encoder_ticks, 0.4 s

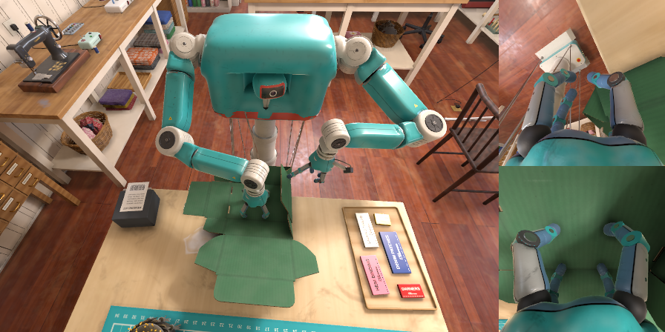R joints 58 15 -63 84 58 -94 27, 420 -22 915, 0 0 -100, 71 71 0, 81, tips 0 -48 123, 48 0 124, 0 46 123, -48 0 123. L joints 47 52 -57 132 -112 94 97, 311 188 978, 1 -8 -100, 97 25 -1, 26, tips 0 20 123, 20 0 123, 0 -20 123, -99 0 106. Torso joints 554. Base. Camera 788 1 1683, -58 -6 -81, -7 100 -2
2713,2219,1334,3000,2713,979,2358,81,0,-48,123,48,0,124,0,46,123,-48,0,123,2580,2645,1404,3553,779,3116,3147,26,0,20,123,20,0,123,0,-20,123,-99,0,106,554,0,0,2048

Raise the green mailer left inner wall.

2708,2213,1322,2988,2703,985,2359,81,0,-48,123,55,0,124,0,47,123,-50,0,124,2464,2852,1500,3572,845,2967,2968,26,0,20,123,20,0,123,0,-20,123,-100,0,105,553,0,0,2048
